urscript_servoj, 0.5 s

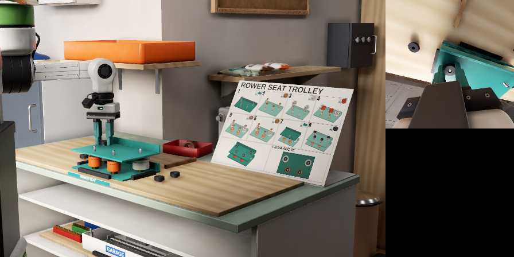R joints -25 84 90 98 -84 -91 -55, 750 -199 88, 0 0 -100, -32 -95 0, 27. Torso joints 427. Base. Camera -1092 -309 449, 98 -9 -17, -9 -100 0
servoj([-0.4397, 1.4675, 1.5669, 1.7152, -1.4675, -1.5899, -0.9532])
rq_move(182)
set_torso([0.427])
set_base([0.000, 0.000, 0.0000])

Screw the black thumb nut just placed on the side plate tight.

servoj([-0.4377, 1.4939, 1.5959, 1.7131, -1.4896, -1.5558, 0.1785])
rq_move(215)
